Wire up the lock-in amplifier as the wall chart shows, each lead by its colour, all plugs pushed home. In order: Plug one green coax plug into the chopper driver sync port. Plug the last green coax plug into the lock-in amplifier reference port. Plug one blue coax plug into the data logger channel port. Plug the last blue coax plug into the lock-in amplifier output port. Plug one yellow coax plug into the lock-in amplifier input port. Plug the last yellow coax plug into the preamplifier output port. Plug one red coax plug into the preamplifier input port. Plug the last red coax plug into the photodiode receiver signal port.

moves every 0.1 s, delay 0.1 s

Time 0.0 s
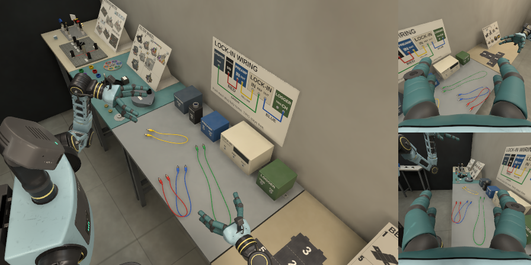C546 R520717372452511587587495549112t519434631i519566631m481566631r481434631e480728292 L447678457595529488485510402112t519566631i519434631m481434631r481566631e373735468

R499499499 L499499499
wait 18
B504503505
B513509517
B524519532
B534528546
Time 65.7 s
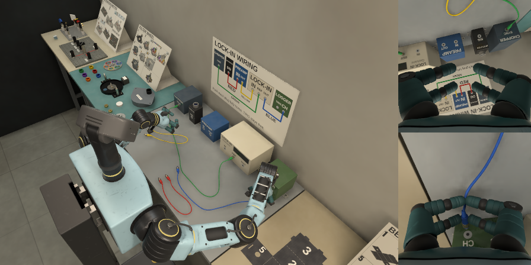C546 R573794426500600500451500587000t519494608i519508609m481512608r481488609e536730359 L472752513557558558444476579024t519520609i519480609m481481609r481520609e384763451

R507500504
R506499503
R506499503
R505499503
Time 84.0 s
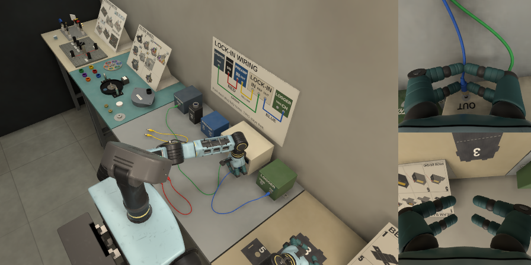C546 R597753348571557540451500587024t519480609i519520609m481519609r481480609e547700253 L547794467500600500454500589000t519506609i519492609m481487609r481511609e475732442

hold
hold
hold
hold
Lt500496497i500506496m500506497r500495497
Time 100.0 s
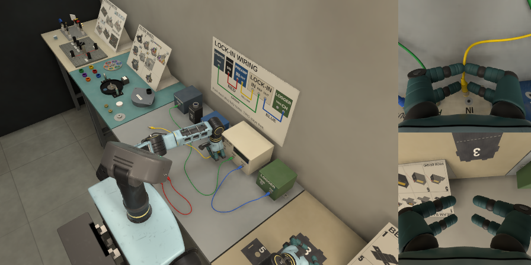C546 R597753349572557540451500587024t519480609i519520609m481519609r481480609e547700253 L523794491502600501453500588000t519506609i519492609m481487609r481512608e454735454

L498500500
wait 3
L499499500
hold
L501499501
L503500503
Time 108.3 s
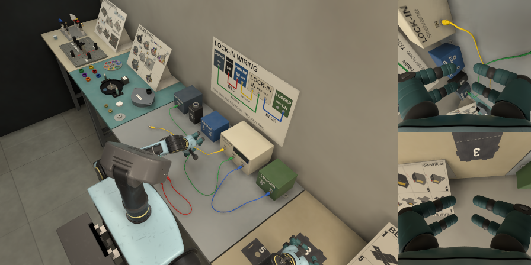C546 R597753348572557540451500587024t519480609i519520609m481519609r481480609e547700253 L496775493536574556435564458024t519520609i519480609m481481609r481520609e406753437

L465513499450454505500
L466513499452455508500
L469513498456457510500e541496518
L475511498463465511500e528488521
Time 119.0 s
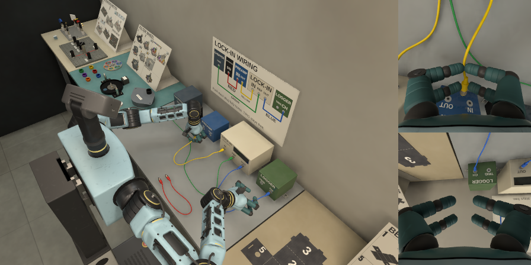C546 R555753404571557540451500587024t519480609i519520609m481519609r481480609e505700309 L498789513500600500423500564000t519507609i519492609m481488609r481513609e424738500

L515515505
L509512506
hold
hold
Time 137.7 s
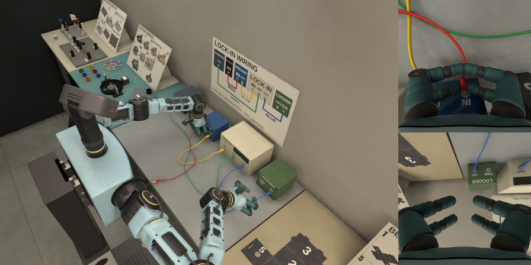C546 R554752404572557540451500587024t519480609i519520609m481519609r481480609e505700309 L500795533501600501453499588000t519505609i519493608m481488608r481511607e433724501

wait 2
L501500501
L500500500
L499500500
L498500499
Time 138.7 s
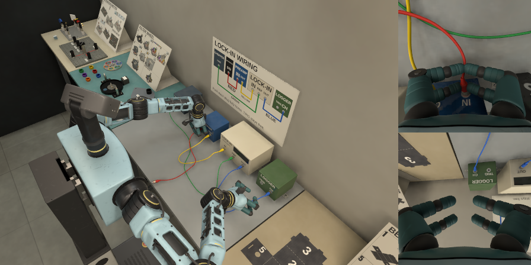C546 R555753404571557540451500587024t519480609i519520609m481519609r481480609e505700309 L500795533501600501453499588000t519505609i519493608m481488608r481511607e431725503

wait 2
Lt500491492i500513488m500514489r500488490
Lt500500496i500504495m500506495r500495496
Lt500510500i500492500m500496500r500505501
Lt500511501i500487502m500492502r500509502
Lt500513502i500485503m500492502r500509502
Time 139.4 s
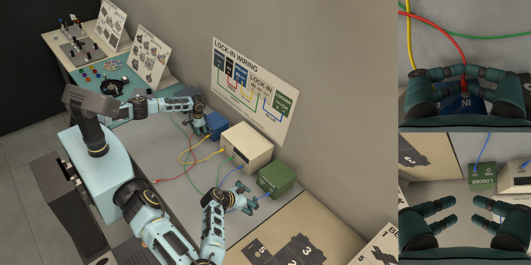C546 R555753404571557540451500587024t519480609i519520609m481519609r481480609e505700309 L500795533500600501453499588003t519510608i519491607m481487607r481513607e431725503

Lt500507501i500491502m500493502r500507502
Li500497500m500497500r500503500
Lr500501500
Lm500501500r500499500
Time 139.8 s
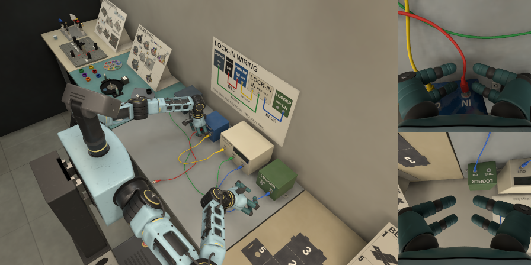C546 R555753404571557540451500587024t519480609i519520609m481519609r481480609e505700309 L500795533500600501453499588023t519520609i519480609m481480609r481520609e431725503

hold
L499499500
hold
L498497499
L497493499
L494484497
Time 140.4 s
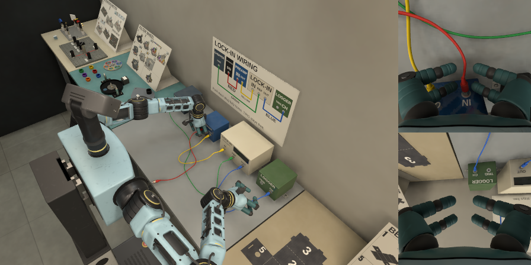C546 R555753404571557540451500587024t519480609i519520609m481519609r481480609e505700309 L500794533500600501453499588023t519520609i519480609m481480609r481520609e430725504

L492473496
L489469491499496500500
L487471485499490500500
L483479475499480500500
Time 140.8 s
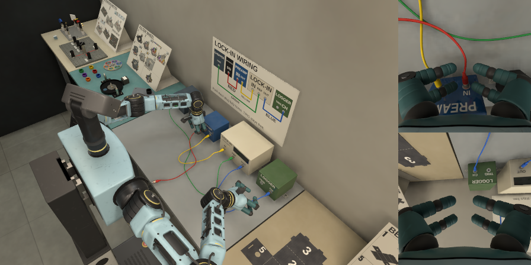C546 R555753404571557540451500587024t519480609i519520609m481519609r481480609e505700309 L498786531500600501450500587023t519520609i519480609m481480609r481520609e424724509

L479487464499469500500
L475493455499459500500
L473496449499453500500
L472498447498450500500e474514506
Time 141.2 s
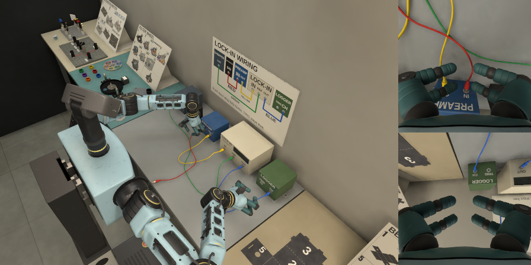C546 R555753404571557540451500587024t519480609i519520609m481519609r481480609e505700309 L492783518501600501422500563023t519520609i519480609m481480609r481519609e415727512

L472498446498448500500
L473498447498447500500
L473499448498447501500
L474499448498447501500
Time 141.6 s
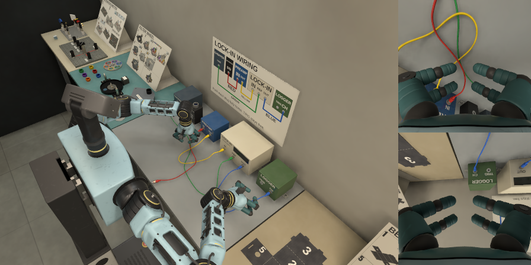C546 R555753404571557540451500587024t519480609i519520609m481519609r481480609e505700309 L484783502501600501401500513023t519520609i519480609m481480609r481519609e408732513

L474499450498447501500
L473498451498447500500
L473498452498447500500
L472498454499447500500
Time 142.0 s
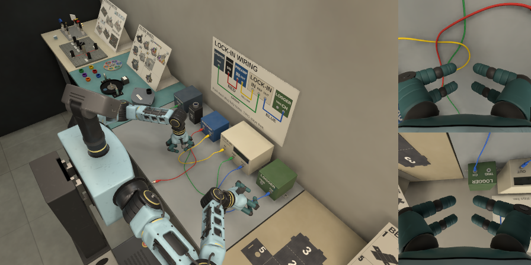C546 R555753404571557540451500587024t519480609i519520609m481519609r481480609e505700309 L477782487500600500409501458023t519520609i519480609m481480609r481519609e404738511

L472499455499447501500e494514492
L471499455499448501500e496505498
L471498456499448501500e498499501
L469498457498448501500e499498502
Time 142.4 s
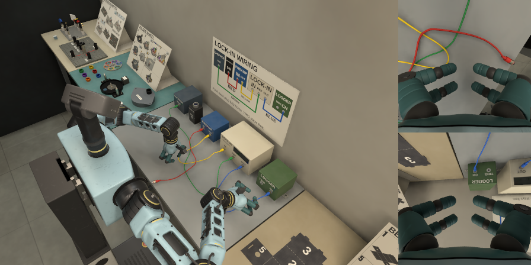C546 R555753404571557540451500587024t519480609i519520609m481519609r481480609e505700309 L468782471500600501451501413023t519520609i519480609m481481609r481519609e403741509

L468498458498447501500e500498501
L468499460498450501500e500501500
L470499463499454501500e500506495
L475499470499462501500e500509493
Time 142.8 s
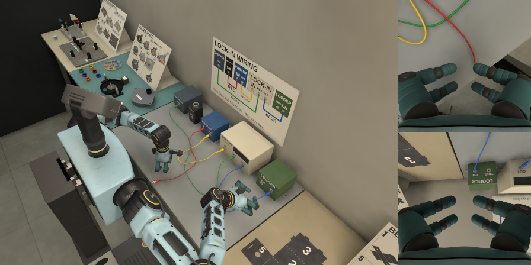C546 R555753404571557540451500587024t519480609i519520609m481519609r481480609e505700309 L460781460500600500496500400023t519520609i519480609m481481609r481519609e402741509

L482499479499473501500
L489500488499484501500
L494500494
L497500498500497500500
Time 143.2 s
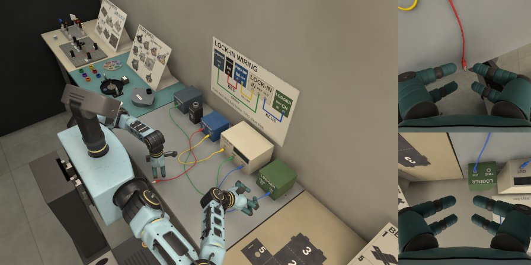C546 R555753404571557540451500587024t519480609i519520609m481519609r481480609e505700309 L455781455499600499520499402023t519520609i519480609m481481609r481519609e402743507

hold
hold
hold
L499502500
L499505501
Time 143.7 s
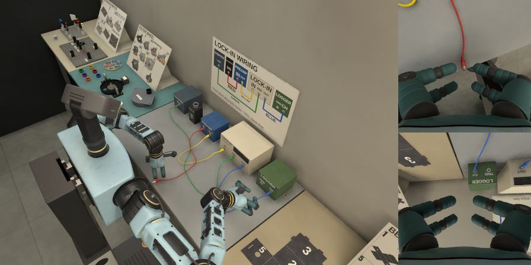C546 R555753404571557540451500587024t519480609i519520609m481519609r481480609e505700309 L455781455500600499521499402023t519520609i519480609m481481609r481519609e402743507

L499514502
L499524503500499500500
L499535503
L499542502501499499500
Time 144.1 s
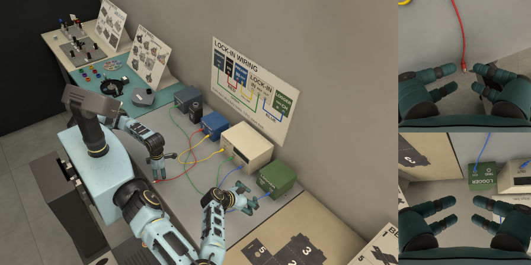C546 R555753404571557540451500587024t519480609i519520609m481519609r481480609e505700309 L456789455499600499521500402023t519520609i519480609m481481609r481519609e400745507

L499542501
L499538501
L498530500
L498523500
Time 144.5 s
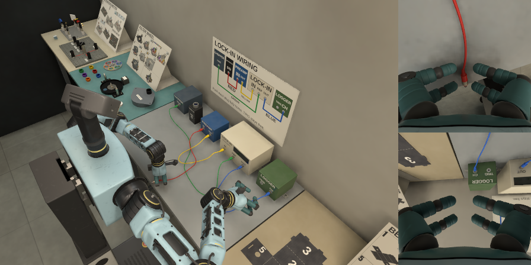C546 R555753404571557540451500587024t519480609i519520609m481519609r481480609e505700309 L456800456499600500522500402023t519520609i519480609m481481609r481519609e397747505

L498516500
L499510500
hold
hold
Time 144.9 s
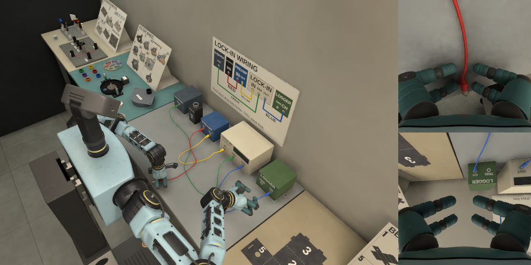C546 R555753404571557540451500587024t519480609i519520609m481519609r481480609e505700309 L455803456500600500522500402023t519520609i519481609m481481609r481519609e397748504

hold
Lt500495501i500504501m500504501r500496501
hold
Li500504501m500504501r500496501
Lt500495501i500505501m500504501r500496501
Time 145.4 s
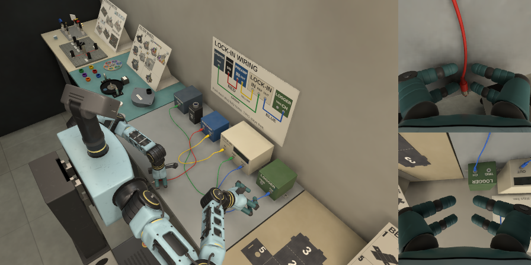C546 R555753404571557540451500587024t519480609i519520609m481519609r481480609e505700309 L456803455500600500522500402015t519515609i519484609m481484608r481516608e397748504

Lm500504501r500496501
Lt500495501i500505501m500504501r500496501
Lt500495500i500505500m500499500r500501500
Lt500495500i500505500r500501500
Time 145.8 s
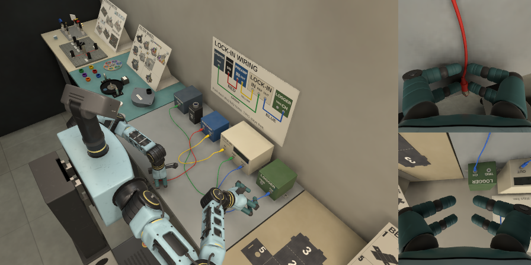C546 R555753404571557540451500587024t519480609i519520609m481519609r481480609e505700309 L456803455500600500522500402004t519510609i519489609m481487609r481513609e397748504

Lt500495500i500505500
Lt500495501i500505501m500499501
Lt500500501i500501500
Lt500499499i500503498m500503499r500497499
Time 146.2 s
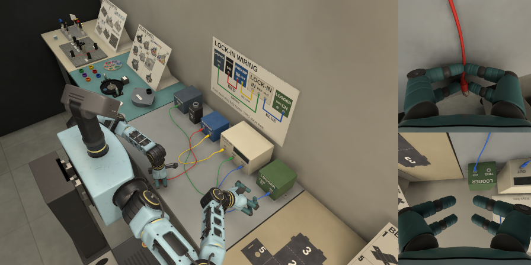C546 R555753404571557540451500587024t519480609i519520609m481519609r481480609e505700309 L456803455500600500522500402000t519506610i519492609m481486609r481514609e397748504

Lt500497498i500505497m500505498r500495498
L498502501t500497498
L498499501
L498493501
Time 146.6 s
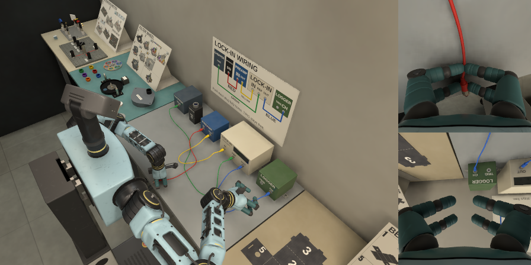C546 R555753404571557540451500587024t519480609i519520609m481519609r481480609e505700309 L456803456500600500522500402000t519506609i519492609m481487608r481512608e396748504

L499486500e504495504
L499480500
L499478500
L499482500
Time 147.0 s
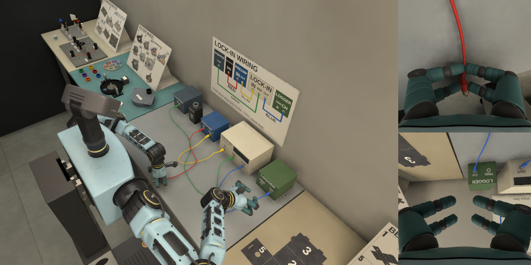C546 R555753404571557540451500587024t519480609i519520609m481519609r481480609e505700309 L455800456500600500522500402000t519506609i519492609m481487609r481512608e397747505

L499487500
hold
hold
hold
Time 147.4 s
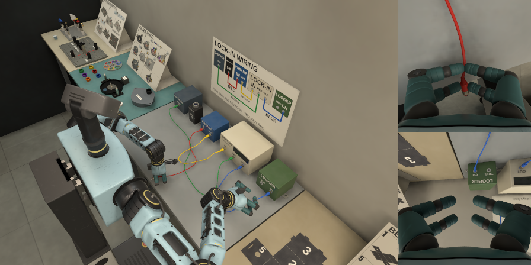C546 R555753404571557540451500587024t519480609i519520609m481519609r481480609e505700309 L456796456500600500522500402000t519506609i519492609m481487609r481512609e398746506

hold
hold
B500504500
B501517500
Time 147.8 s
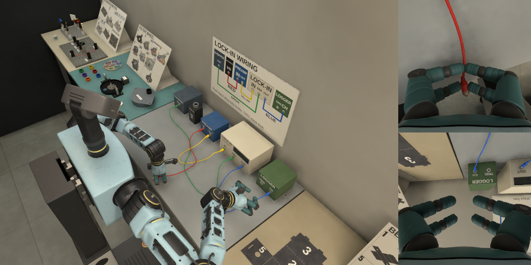C546 R555753404571557540451499587024t519480609i519520609m481519609r481480609e505700310 L455795456500600500522500402000t519506609i519492609m481487609r481512609e398746506

B502532500
B502542500
B502542500
B502533500
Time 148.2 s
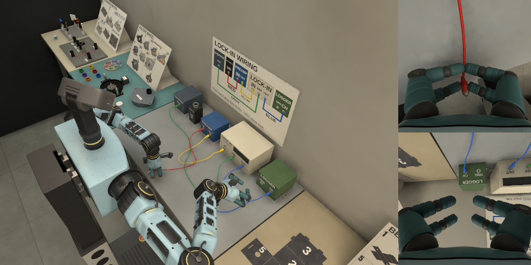C546 R545752418571557540451500587024t519480609i519520609m481519609r481480609e497701322 L446796470500600500522500402000t519506609i519492609m481487609r481512609e388746519

B501517500
hold
hold
hold
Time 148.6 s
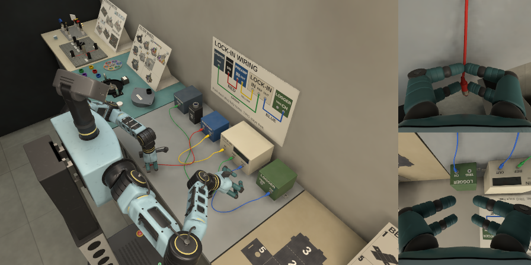C546 R544753420571557540451499587024t519480609i519520609m481519609r481480609e493700325 L444795472500600500522500402000t519506609i519492609m481487609r481512609e387746522

hold
hold
hold
hold
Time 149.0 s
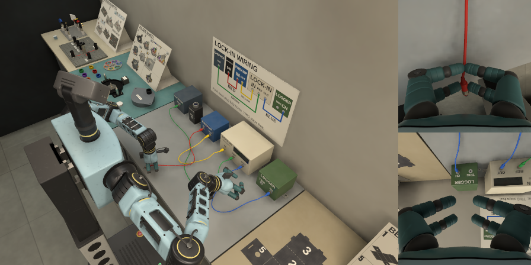C546 R543753421571557540451500587024t519480609i519520609m481519609r481480609e494700326 L444796473500600500522500402000t519506609i519492609m481487609r481512609e387746522

hold
hold
hold
hold
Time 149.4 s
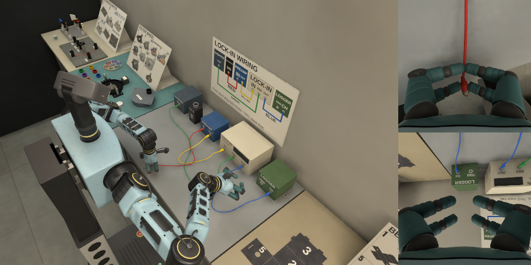C546 R544753420571557540451500587024t519480609i519520609m481519609r481480609e494700326 L444795472500600500522500402000t519506609i519492609m481487609r481512609e387746522

R498499501 L498496501
L499491500
L499483501500501500500
L500478502500503500500
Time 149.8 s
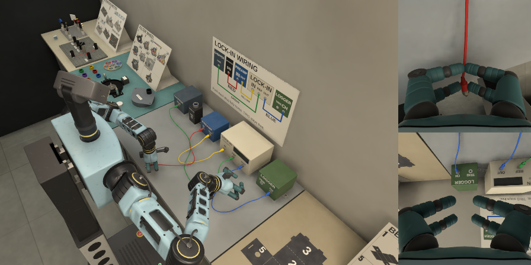C546 R543753421571557540451500587024t519480609i519520609m481519609r481480609e494700326 L444793472500600500521500402000t519506609i519492609m481487609r481512609e387746522

L503481507500510500500
L508487515500518500500
L513493524500530500500
L517497531500540500500
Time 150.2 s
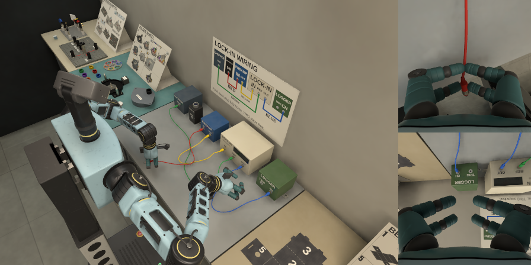C546 R543753421571557540451500587024t519480609i519520609m481519609r481480609e494700326 L446789476500600500506500400000t519506609i519492609m481487609r481512609e388743525

L519498537501547500500
L520499540501550500500
L520499542501551500500
L519499543500552500500e500477513
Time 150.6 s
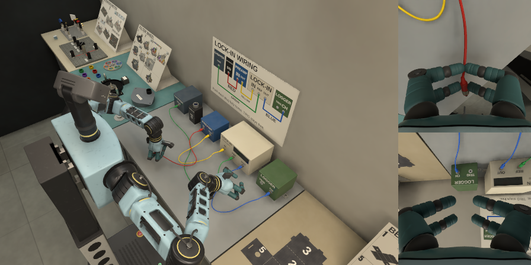C546 R543753421571557540451500587024t519480609i519520609m481519609r481480609e494700326 L452788488499600500456500410000t519506609i519493609m481487609r481512609e389736529

L518499543500553499500e500478512
L517499544500553499500e499479511
L516499545500553499500
L516499546501553499500
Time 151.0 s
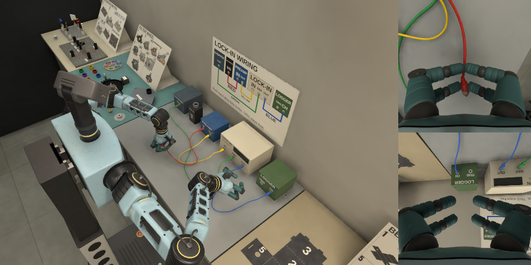C546 R543753421571557540451500587024t519480609i519520609m481519609r481480609e494700326 L458788501500600500415499447000t519506609i519493609m481487609r481512608e388730533

L516499547501553499500
L515499548501552500500
L515499549501552500500
L514500550501553500500
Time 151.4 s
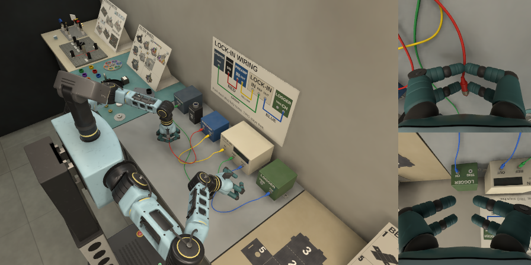C546 R543753421571557540451500587024t519480609i519520609m481519609r481480609e494700326 L463788516499600500400499500000t519506609i519493609m481487609r481512608e389726534

L515500552501553499500
L515500553501553499500
L516499554501553500500
L516499553501551500500
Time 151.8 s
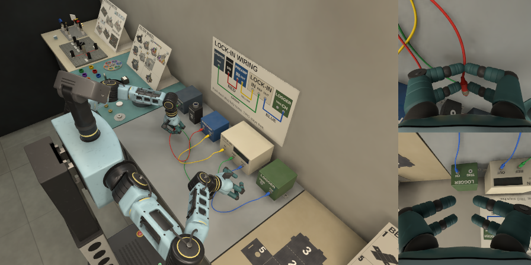C546 R543753421571557540451500587024t519480609i519520609m481519609r481480609e494700326 L468788532500600499416500554000t519506609i519493609m481487609r481512608e392723534

L516501549501546500500
L516505543501539499500
L516511534501528499500
L516516524501517499500
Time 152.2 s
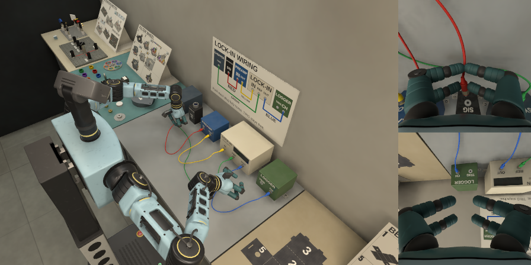C546 R543753421571557540451500587024t519480609i519520609m481519609r481480609e494700326 L473790546500600499447501585000t519506609i519493609m481487609r481512608e398722533

L513516515
L509513509
L505508504
hold
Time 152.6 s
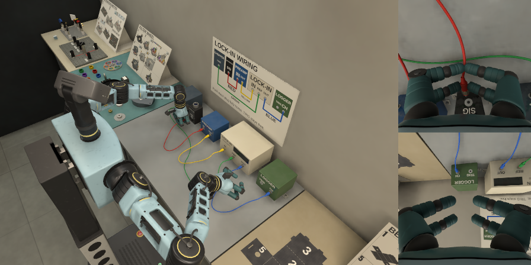C546 R543753421571557540451500587024t519480609i519520609m481519609r481480609e494700325 L476794551500600499453500588000t519506610i519493609m481487609r481512608e404723530

hold
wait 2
L500499501
L502499503
L506499506
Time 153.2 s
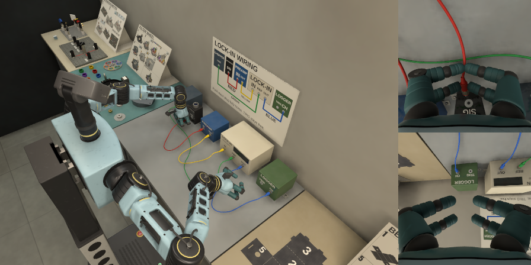C546 R543753421571557540451500587024t519480609i519520609m481519609r481480609e494700325 L477795551500600500453500588000t519506610i519493609m481487609r481512608e405724530

L508500507
L508500507
L506499506
L505499504
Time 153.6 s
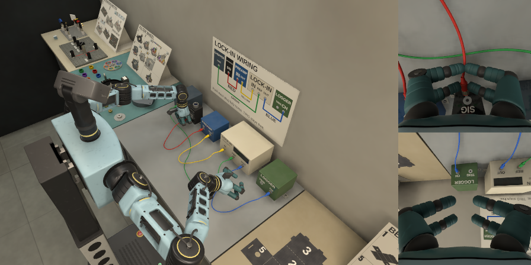C546 R543753421571557540451500587024t519480609i519520609m481519609r481480609e494700326 L479795553500600500453500588000t519506610i519493609m481487609r481512608e409723528

L505499504
L504500503501501500500
L503500503
hold
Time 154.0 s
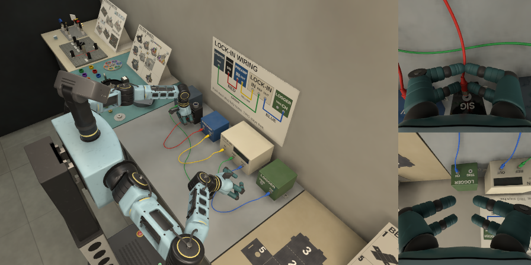C546 R543753421571557540451500587024t519480609i519520609m481519609r481480609e494700325 L481795554500600500453500588000t519506609i519493609m481487609r481512608e412723526

hold
hold
hold
L500499501t500496497i500505497m500506497r500495497
L501499501t500492494i500510492m500511493r500490493
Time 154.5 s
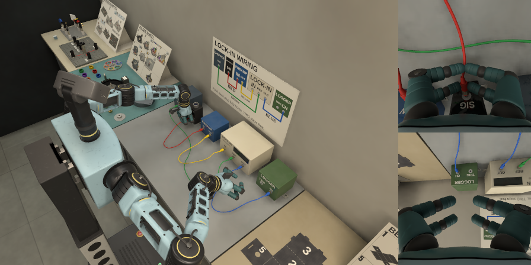C546 R543753421571557540451500587024t519480609i519520609m481519609r481480609e494700326 L481795555500600501453499589000t519506609i519493609m481487609r481512608e412723526

L502499502t500489490i500515486m500516487r500484487
L504499503t500489490i500516486m500516487
L506499504t500489490r500484487
L507499505m500516487
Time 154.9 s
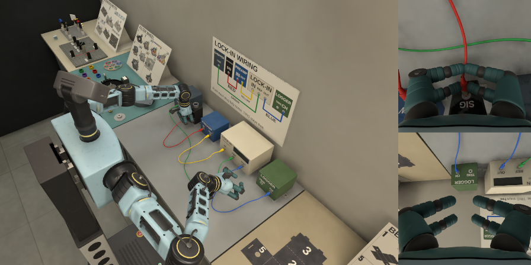C546 R543753421572557540451500587024t519480609i519520609m481519609r481480609e494700326 L482795555500600500453500589000t519505609i519494608m481488608r481511608e414723525

L507499505
hold
hold
hold
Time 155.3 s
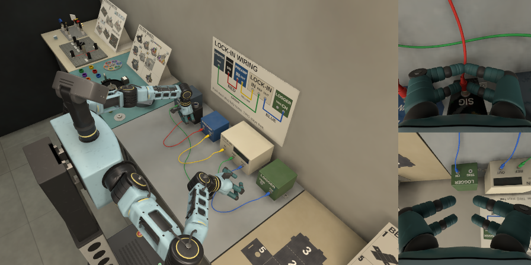C546 R543753421571557540451500587024t519480609i519520609m481519609r481480609e494701326 L483795556500600500453500588000t519505609i519494608m481488608r481510608e417722523

hold
hold
L501500501
L500500500
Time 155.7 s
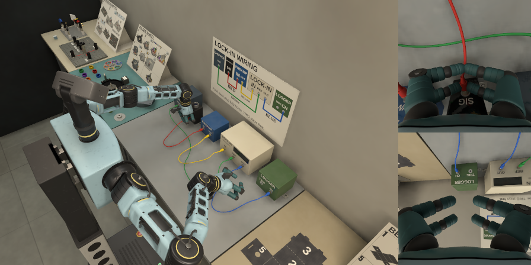C546 R543753421572557540451500587024t519480609i519520609m481519609r481480609e494700326 L483795556500600501454499589000t519505609i519494608m481488608r481510608e417722523

L498499499
L497499498
hold
hold
